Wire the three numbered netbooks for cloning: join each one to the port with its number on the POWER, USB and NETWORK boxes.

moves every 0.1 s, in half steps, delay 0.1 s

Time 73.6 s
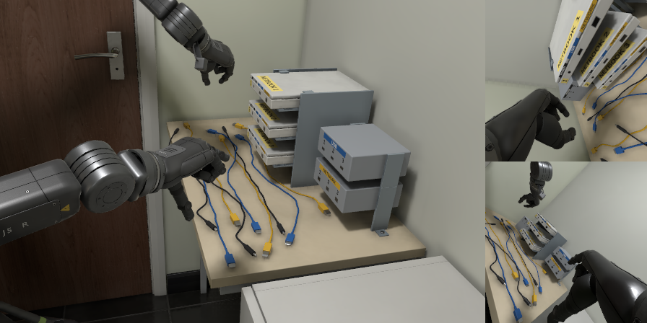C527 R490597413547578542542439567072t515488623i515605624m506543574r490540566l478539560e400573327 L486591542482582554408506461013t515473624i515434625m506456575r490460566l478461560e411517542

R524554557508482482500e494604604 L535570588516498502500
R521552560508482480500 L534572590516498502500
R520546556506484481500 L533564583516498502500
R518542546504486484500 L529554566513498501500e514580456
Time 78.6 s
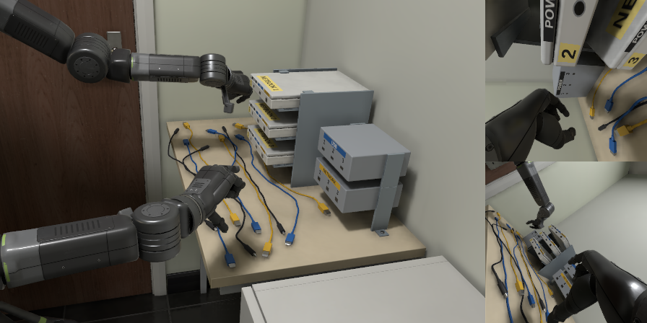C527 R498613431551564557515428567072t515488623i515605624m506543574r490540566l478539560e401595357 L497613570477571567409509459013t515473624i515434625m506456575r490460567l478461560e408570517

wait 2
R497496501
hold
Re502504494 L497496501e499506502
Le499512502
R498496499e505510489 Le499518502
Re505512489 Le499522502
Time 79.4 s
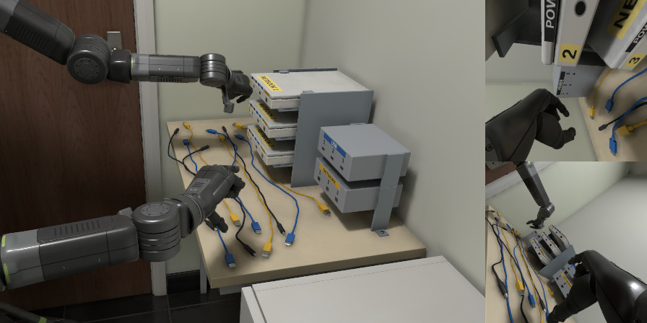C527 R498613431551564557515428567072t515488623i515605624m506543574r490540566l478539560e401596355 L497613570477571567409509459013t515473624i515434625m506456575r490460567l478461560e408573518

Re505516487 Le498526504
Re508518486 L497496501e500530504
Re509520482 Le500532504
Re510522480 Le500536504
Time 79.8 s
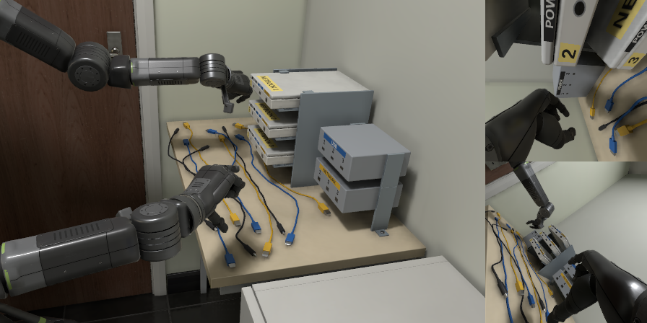C527 R498613431551564557515428567072t515488623i515605624m506543574r490540566l478539560e403599352 L497613570477571567409509459013t515473624i515434625m506456575r490460567l478461560e407579518

Re514522477 Le502540505
R497494501e514524476 Le504542506
Re514524476 Le504544506
Re516524476 Le506544507
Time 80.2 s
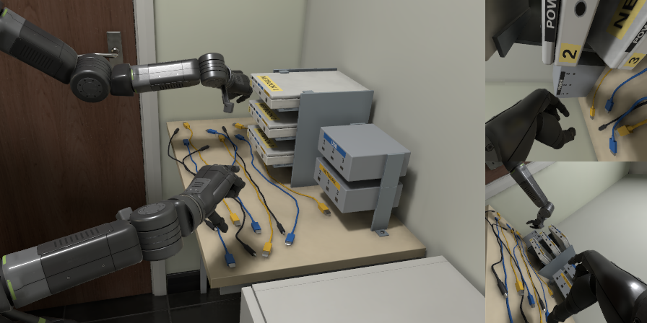C527 R498613431551564557515428567072t515488623i515605624m506543574r490540566l478539560e405604348 L496613570477571567409509459013t515473624i515434625m506456575r490460567l478461560e408587519

Re519522475 Le508544508
Re520522473 Le510544508
Re520522473 Le510544506
Re521520476 L498496499e511542505
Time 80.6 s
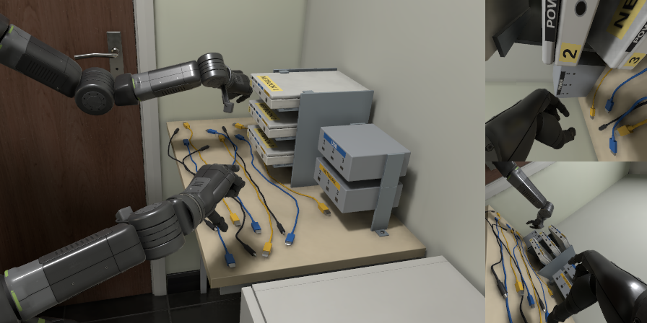C527 R498613431551564557515428567072t515488623i515605624m506543574r490540566l478539560e409609342 L496613570477571567409509459013t515473624i515434625m506456575r490460567l478461560e409596521

Re520520478 Le513542505
Re521518476 Le514542508
Re523518477 Le516542509
Re523518477 Le517542507
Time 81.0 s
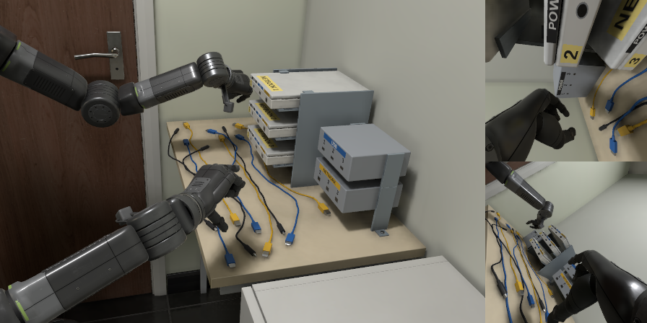C527 R498613431551564557515428567072t515488623i515605624m506543574r490540566l478539560e413612337 L496613570477571567409509459013t515473624i515434625m506456575r490460567l478461560e412605522

Re524518479 Le518542508
Re524518479 Le518542508
Re523520481 Le520540508
R497498501e521522485 Le520540508
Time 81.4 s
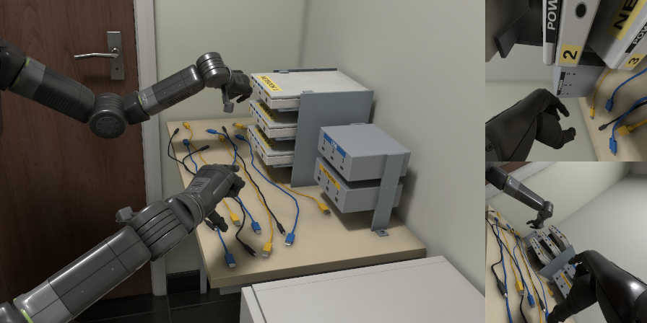C527 R498613431551564557515428567072t515488623i515605624m506543574r490540566l478539560e418616333 L497613570477571567409509459013t515473624i515434625m506456575r490460567l478461560e416613524

Re522524488 Le522540509
Re519522491 L497500503e520534508
Re516518493 Le517528507
Re513516495 Le516520504
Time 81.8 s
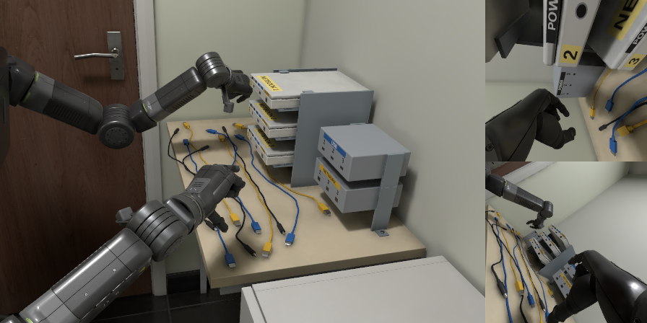C527 R498613431551564557515428567072t515488623i515605624m506543574r490540566l478539560e422620331 L496613570477571567409509459013t515473624i515434625m506456575r490460567l478461560e420620525

R497500501e512514496 Le514518503
Re509512499
L500500500
Re504508500 L499502502e504506502
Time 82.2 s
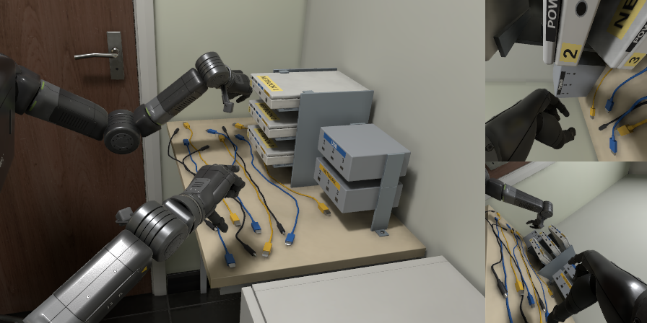C527 R498613431551564557515428567072t515488623i515605624m506543574r490540566l478539560e423622330 L496613570477571567409509459013t515473624i515434625m506456575r490460567l478461560e422623526

L497502501
hold
hold
hold
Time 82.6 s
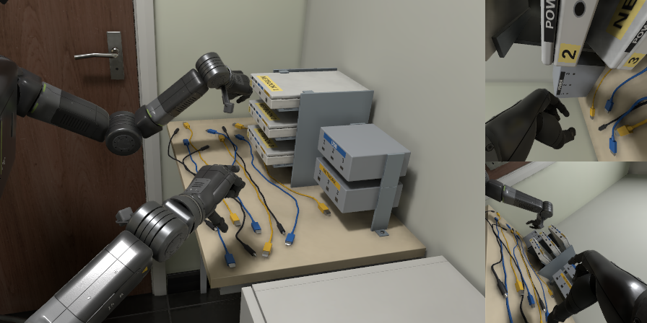C527 R498613431552564557515428567072t515488623i515605624m506543574r490540566l478539560e424622330 L497613570477571567409509459013t515473624i515434625m506456575r490460567l478461560e422624526

hold
hold
hold
hold
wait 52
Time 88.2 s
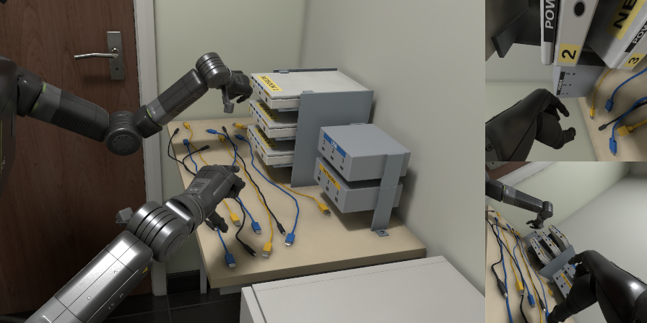C527 R498613431551564557515428567072t515488623i515605624m506543574r490540566l478539560e424623330 L497613570477571567409509459013t515473624i515434625m506456575r490460567l478461560e422624526

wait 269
R504502510496502500500 L495500507i500501500
R511506520492506499500 L493504512498498499500t500499500i499500500e493500517
R524512536482514497500 L486510524495494496500e487498531
R533516546469520496500 L481516536492490494500e481496540
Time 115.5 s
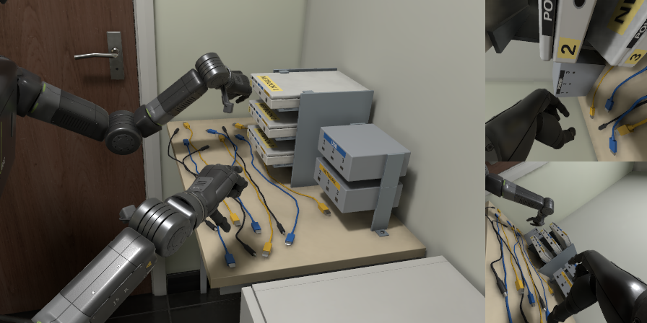C527 R501615434554567551518432571072t515488623i515605624m506543574r490540566l478539560e427625334 L495614572476572565410509457012t515472624i515435625m506456575r490460567l478461560e421624529

R539516553461526495500 L480518544488488493500e481496540
R540516551459530494500 L482518544486488492500e486496529
R537516547457532493500 L484516543485486489500e492498519
R536516545457530493500 L485514541485486489500
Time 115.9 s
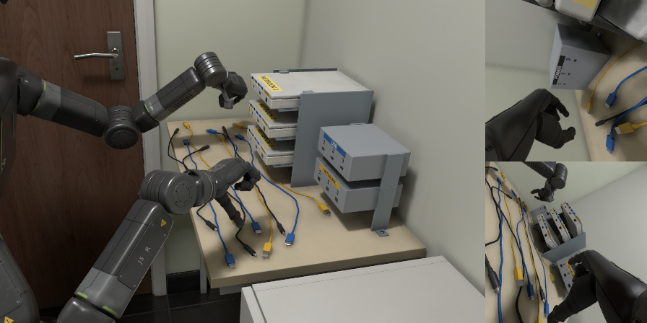C527 R509619443563575520531452582072t515488623i515605624m506543574r490540566l478539560e440633354 L492618580475579556415510449012t515472624i515434625m506456575r490460567l478461560e418623535

R535518542455530493500 L490516541485486489500
R535518542455530493500 L495516539487484490500
R534518544457530493500 L505518535486484492500
R536520543457530493500 L516520530486486492500
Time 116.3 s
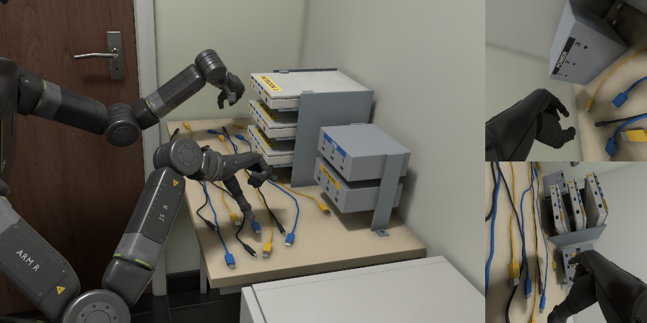C527 R517623451567573484547476585072t515488623i515605624m506543574r490540566l478539560e451632374 L491623588475586545422509439012t515472624i515434625m506456575r490460567l478461560e418621537

R538524544457530493500 L528518520487486490500
R543528543457528493500 L537518511487486490500
R547534543459526494500 L540520503489488491500
R553538539463524496500 L538524503490490494500
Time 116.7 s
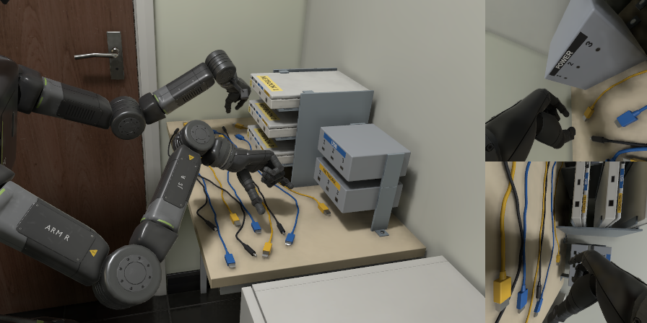C527 R526629458563561451563498578072t515488623i515605624m506543574r490540566l478539560e457627394 L498627591476591534428508431012t515472624i515434625m506456575r490460567l478461560e423615536

R555538535476516496500 L528528501493492495500
R553534528 L515526500497496497500
R541524517498500499500 L506520496
R525512508 L502510496
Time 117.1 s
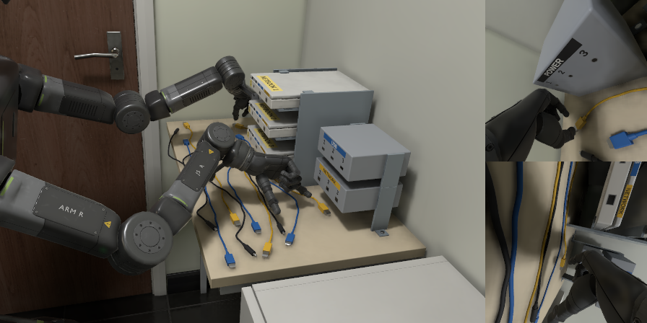C527 R536635464559553439569506573072t515488623i515605624m506543574r490540566l478539560e459623407 L503633591477592530431507428012t515472624i515434625m506456575r490460567l478461560e425612534

R510504502 L499502497
R503502497503500499500
hold
L499498497
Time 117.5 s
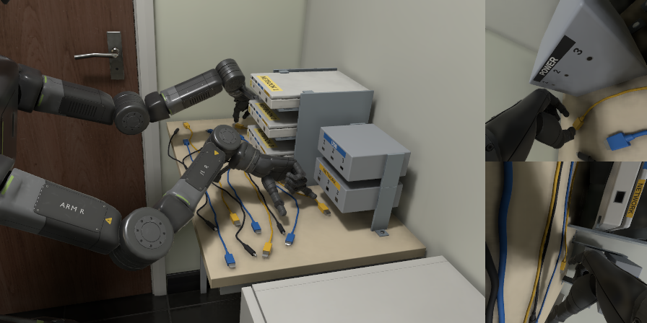C527 R537636465560553440569505573072t515488623i515605624m506543574r490540566l478539560e458622407 L503634591477592531431507428012t515472624i515434625m506456575r490460567l478461560e425612534

hold
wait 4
R499498497 L497496497
L498496495
hold
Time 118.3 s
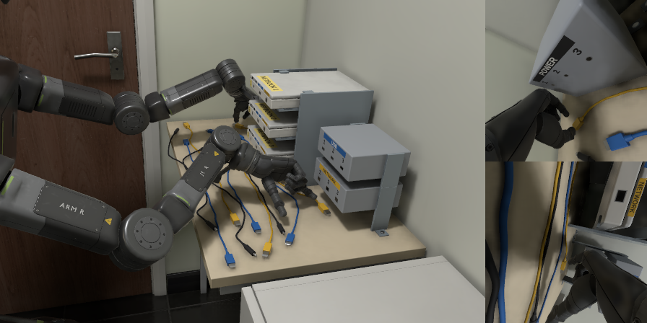C527 R537636465560553440568505573072t515488623i515605624m506543574r490540566l478539560e458622407 L503634591477592531431507428012t515472624i515434625m506456575r490460567l478461560e425612534

hold
R499498497
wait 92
R502500501 L496500498
R506502502 L496504500
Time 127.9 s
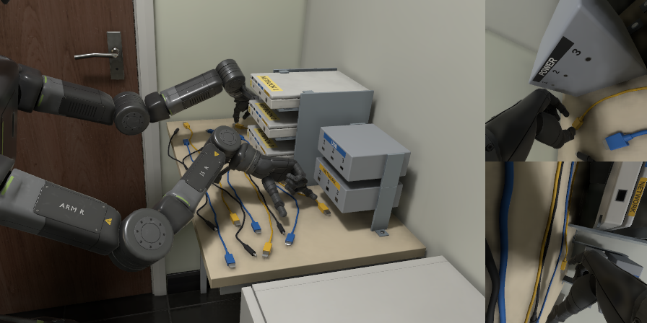C527 R538636465560553440568505573072t515488623i515605624m506543574r490540566l478539560e458622407 L503634591477592531431507428012t515472624i515434625m506456575r490460567l478461560e425612534

R512504503 L496512500
R516504502 L496518500
R520504504 L496522498
R520504504 L496520498
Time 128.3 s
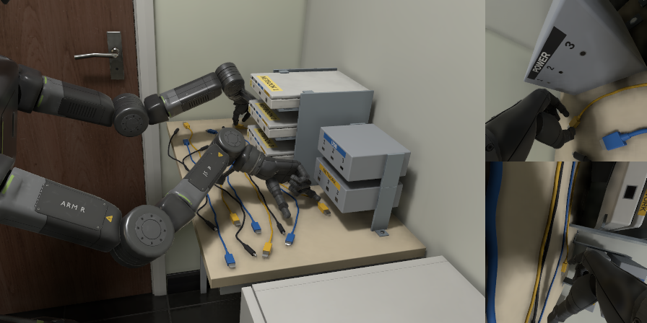C527 R541638466560553440568505573072t515488623i515605624m506543574r490540566l478539560e459621409 L503638591477592531431507428012t515472624i515434625m506456575r490460567l478461560e424614534

R518506503 L496518498
R514508502 L496514498
R508510501 L496512498
R504512502 L496514498
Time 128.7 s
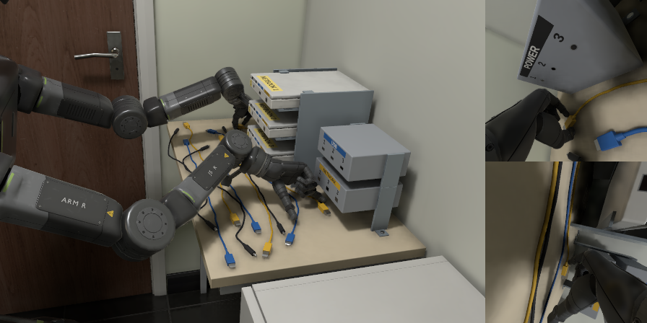C527 R544640466560553440569505573072t515488623i515605624m506543574r490540566l478539560e459620412 L503640591478592531431507428011t513472624i515434625m506456575r490460567l478461560e424615534

Lt502501501
Lt503502501
Lt504502501
Lt503497501i500505500
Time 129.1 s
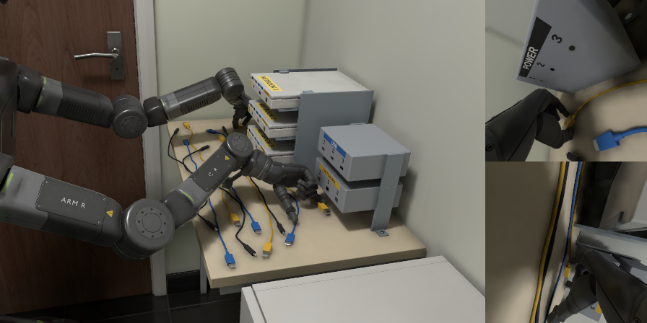C527 R544641467560553440568505573072t515488623i515605624m506543574r490540566l478539560e458620412 L503640591478592531431507428011t512471624i515434625m506456575r490460567l478461560e424615534

Li501505500
Lt503496501i501505500
Lt503495500i501505500
Lt503494500i500505500
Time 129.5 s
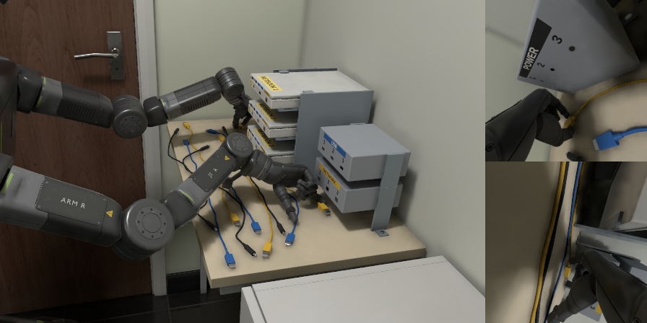C527 R544641466560553440568505573072t515488623i515606624m506543574r490540566l478539560e459620412 L503640591478592531431507428006t512469625i516440626m506456575r490460567l478461560e424615534

Lt503493500i500505500
Lt503496499i500503499m500500499r500500499
Lt504492497i501507497m500500497r500500497l501500498
R497498501t500502501i500498501 L494510504t504491497i501508497
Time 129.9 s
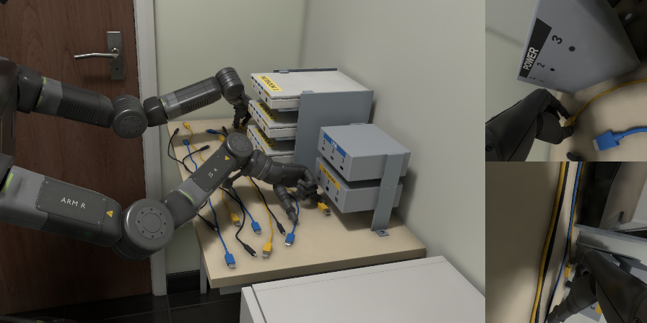C527 R544641467560553440568505573072t515488623i515605624m506543574r490540566l478539560e459620412 L503640591478592531431507428004t512468624i516442626m506456574r490460566l479461559e424615534

L496502505500502500500t504489497i501509497m500500497r500500497l501499497
R494498500497500501500t500505501i500496501 L496496505500510500500m500500497r500500497
R488496497497500503500t500504501i500492502l500500499 L494490504501522498500t504490498m500500497r500500497l501500498
R483496493t500507502i500488503m500500497r500500497l501500497 L493486501501530498500m500500497r500500497l500500498
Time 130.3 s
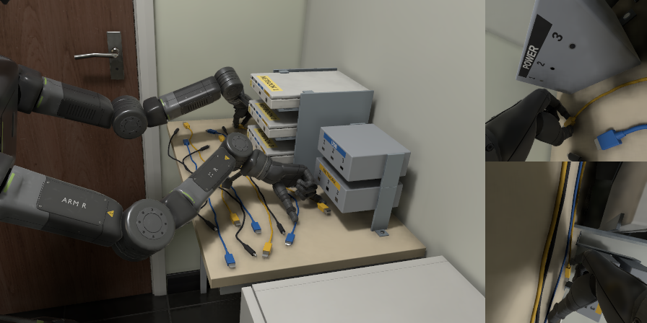C527 R544641467559553440568507573066t515492624i515601625m506543574r490540566l478539560e459621412 L503640592479593532426507433003t513467624i516442625m507456570r490460562l479460556e422617535

R481496488497500503500t500507502i501489502 L494484504501534498500t502493499i501506499m500500497r500500497l500500498
R482496486m500500497r500500497 L496486505500536500500t502494499i501505499m500500497r500499498
R482496486497500503500i501496500m500500497r500500497l500500498 L496492505500536500500t501494499l500499499
R481498488497500503500t500501500m500500497r500500497l500500498 L495496507500536500500m499500500
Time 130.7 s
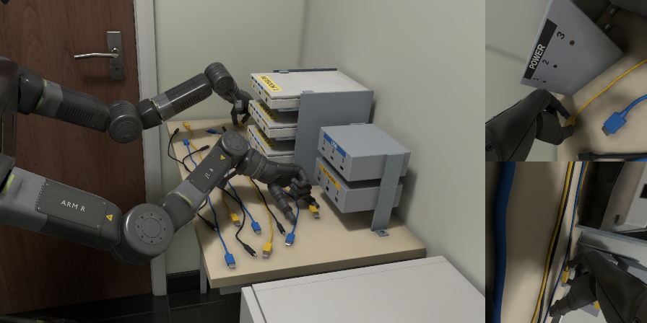C527 R540640465559553439568509573054t515498626i515591627m506543570r490540563l479539557e458622409 L502638593488592536412507453004t513468625i516442626m507456567r490459559l479460554e418621538

R481498488497500503500t500502500i500498500m500500497r500500497l500500498 L495498507500536500500m500500501r500499501l500500501
R483498489498500504500m500500497r500501497l501501498 L494500508500534500500
R485496489498500504500t500502500i500498500m500500497l501501498 L497504507500532500500
R492494494l500501498 L498506506500524500500
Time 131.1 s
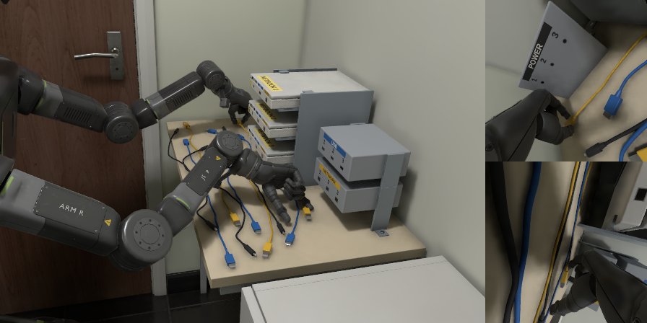C527 R537640463558553438568512573051t515501626i515589627m506544567r490541559l479540554e458623407 L502639595497592538403507475004t513468625i516442626m507456567r490458560l478460555e414622542

R497488501501500498500t500502500i501498500m500501498r500501499 L497508501498514499500
R503484503t500501500l500501499 L498506499t500497499i500503499
R501484503t500495499i500505499m500500509r500499508l500498507 L498502499t501500500i500501500
R502486501503500499500t499500499i499500499e506486502 Lt500501500i500499500
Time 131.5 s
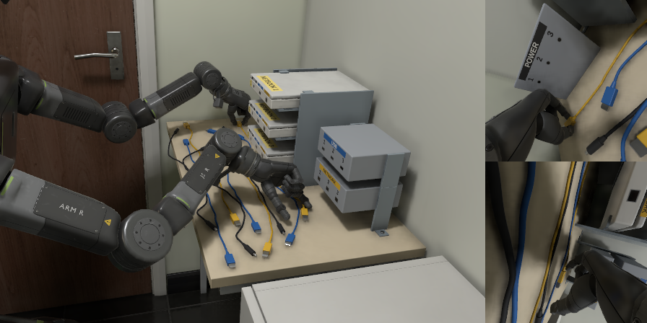C527 R537638464558553438568511573050t515501626i516588627m506544566r490541560l479540554e458623407 L502640595500593538402507481004t513468625i516441626m507456567r490458560l478460555e413623543

R504486500t499505499i499494499e506488500 Lt500502500i500498500
R509484499505498498500t500507499i500491499l500500502 L499496497504500502500t500503500i500498500
R508488501509498499500t500508499i500490500 L497492497508498501500t501504500i500497500
R510488502512498498500t500509499i500488500 L500488496516496502500t501508500i499493499m500500502r500500502l500500502
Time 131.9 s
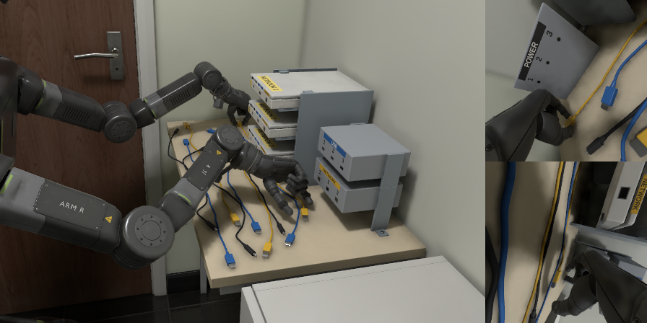C527 R538636464559555440567508574040t515507625i515581625m506544574r490540566l478539560e459621407 L502640596499592540402507481008t513470625i516439626m507456568r490458560l478460555e413623543

R508490501512498498500t500510500i500488500 L499486493526494506500t502503500i499495499m500501504
R506494500512496498500t500511500i500488500 L502486490534494507500m500500505
R508496501512496496500t500510500i500494500 L502490490536492508500t501498500m500501503r499500502l500500502
R508496501512498496500t500510500i500496500 L502492490536492508500m500500502
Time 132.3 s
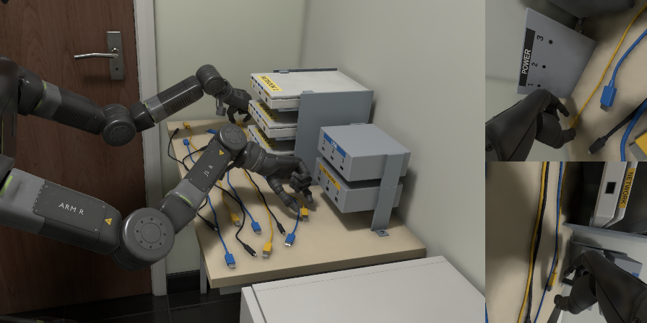C527 R540635465561558446566501575021t515519624i515568626m506544574r490540566l478539560e459622405 L502637595493582557403506478014t514473625i515434625m507457572r490458563l478460557e413625541

R510496502512498498500t500499500i500497500 L502494490536492508500m499500502r500500502
R508498501509498499500t501503499i501492498m500500498r500501498l500501498 L502492490534494507500l501500501
R508498501509498499500t500503500i500499500m499500500r499500500l501500500 L502492490528494505500r500501501
R504498500507498499500m500500501 L499492491520496504500r500501501
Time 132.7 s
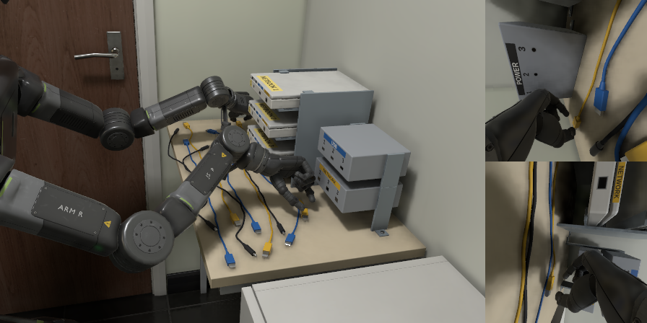C527 R542635466562561451565495576014t515524624i516562625m506544573r490540565l479539559e459622405 L503636594486566573403507475013t514473625i515433625m506457574r490459565l479460559e413627538

R503498499t500504501m500500501r500500501l500500501 L499496493512498503500r500501501l500501501
R501498498t500502499i500498499 L500496496507500503500r500501501
Rt500502500i500501500
hold
